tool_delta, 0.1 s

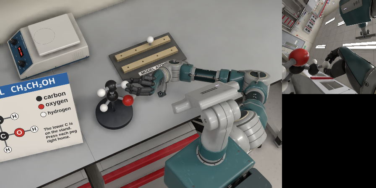R -62 1316 928, -96 -28 -9, 18 -34 -92, 23, tips 15 26 125, 24 64 126, 6 63 125, -10 43 56, -23 42 51. Camera 1528, -1 83 56, 100 1 0

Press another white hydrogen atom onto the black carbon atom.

R499500498500500500503t500499499i500502499m500503500r500500500l501500500
